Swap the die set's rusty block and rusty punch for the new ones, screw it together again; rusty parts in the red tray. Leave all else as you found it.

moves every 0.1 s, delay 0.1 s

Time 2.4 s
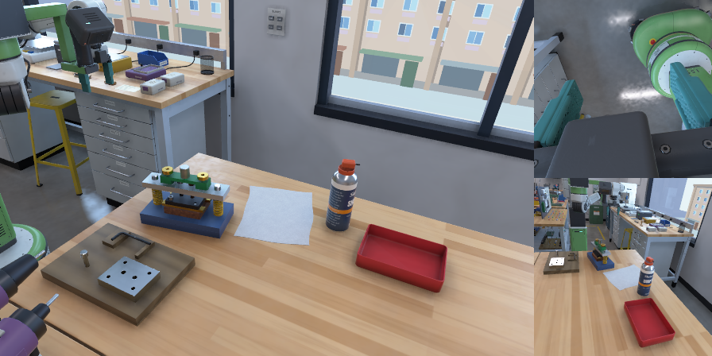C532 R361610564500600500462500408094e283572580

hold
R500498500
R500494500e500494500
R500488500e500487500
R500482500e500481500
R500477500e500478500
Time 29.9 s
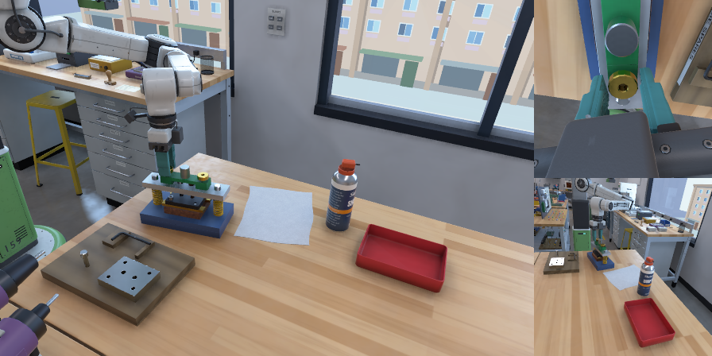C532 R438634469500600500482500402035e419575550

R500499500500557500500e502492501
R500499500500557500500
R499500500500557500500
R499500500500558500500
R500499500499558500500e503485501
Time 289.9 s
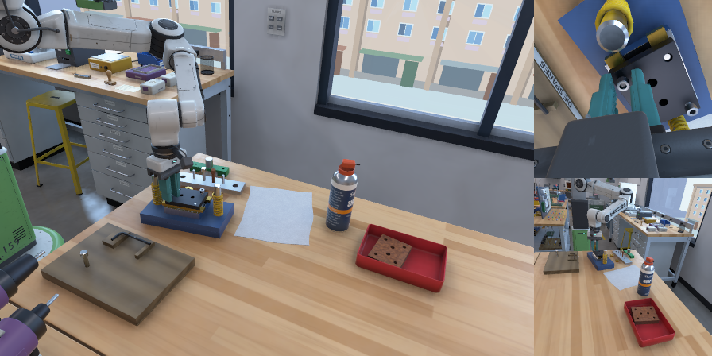C532 R440650463500600500555500583019e428563539

R500500500500439500500
R500500500500438500500
R500500500500438500500e495514503
R499500500500438500500
R500499500501438500500
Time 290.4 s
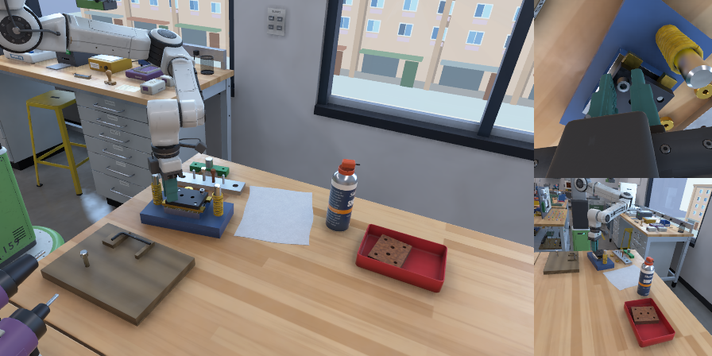C532 R440650463500600499443500582019e425570541

R500499500501438500500e494517501
R500500500500438500500
R500500500500438500500e493517502
R500500500500438500500
R500500500500438500500
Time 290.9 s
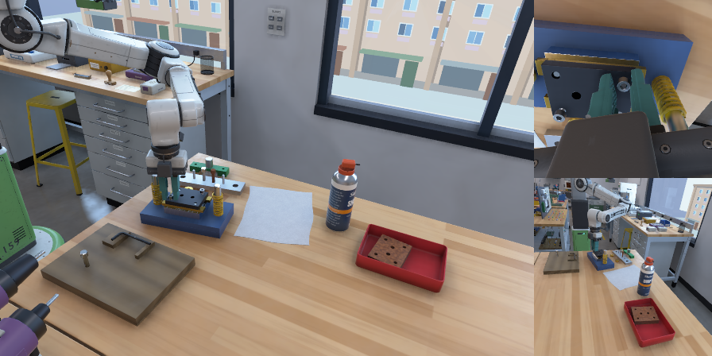C532 R440650463500600500401500485019e421579542

R499500500500438500500e491519500
R500500500500438501500
R500499500500438501500
R500500500500438500500e490522497
R500500500501439500500
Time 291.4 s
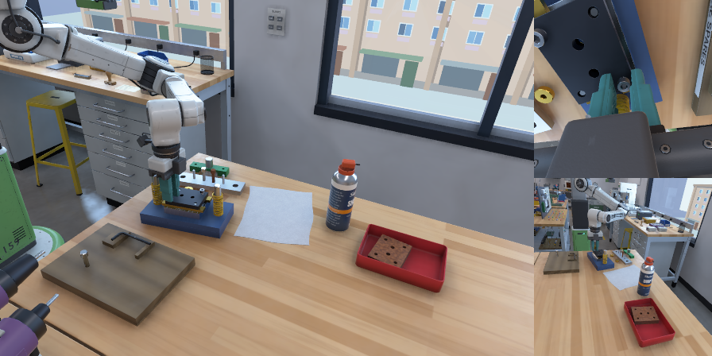C532 R440650463500600499460499408019e416590542

R499500500501439500500
R499500500500438500500e487524493
R500500500500438500500
R500499500500438500488
R500500500500438500500e485525488
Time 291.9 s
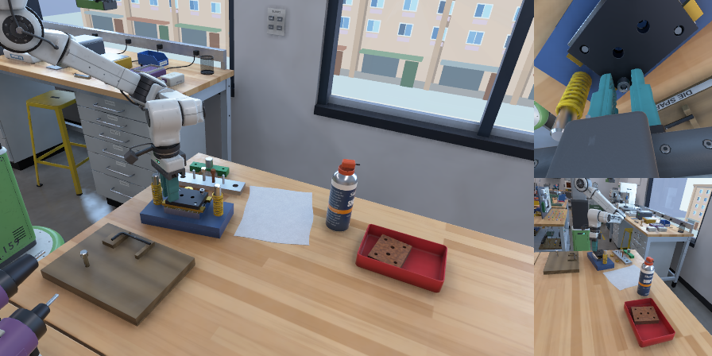C532 R440650463500600500573500431019e410603539

R500500500500440500500
R500500500500458500500
R500500499500482500500
R500500499500496500500
hold
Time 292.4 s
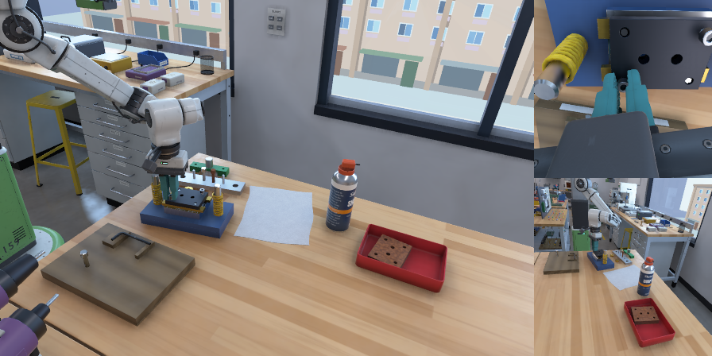C532 R440650463500600500600500496012e403613534

hold
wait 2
R500500499500526500500e509487508
R500500499500551500500
R500500499500562499500e517472514
R500500499500562499500
